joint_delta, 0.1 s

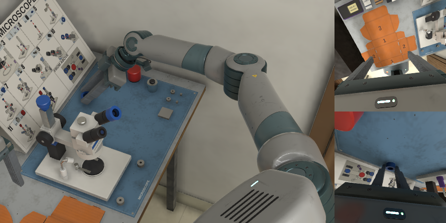R joints 63 52 -70 56 110 -49 127, 799 -467 822, 51 43 -75, -65 76 0, 34. L joints 98 18 -78 94 -82 104 -102, 589 32 1092, 0 0 -100, 0 -100 0, 128. Torso joints 691. Base. Camera 31 258 1969, 35 -54 -77, -84 -55 0

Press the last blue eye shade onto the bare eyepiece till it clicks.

R500500501499501499499490 B500500500
